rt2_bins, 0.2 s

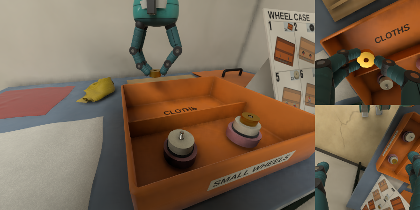R 292 -82 343, 0 0 -100, 0 100 0, 126, tips 0 -75 146, 12 74 147, -12 74 147. L 374 273 136, 0 1 -100, 56 -83 0, 21, tips 0 19 144, 12 -19 146, -12 -19 146. Base. Head 45 30. Camera 171 64 201, 61 61 -50, 71 -71 0

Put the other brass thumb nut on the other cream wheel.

0 128 128 128 128 128 128 0 128 128 128 128 128 128 128 128 128 128 128 128 128 128 128 242 128 128 128 128 128 128 128 128 128 128 128 128 128 128
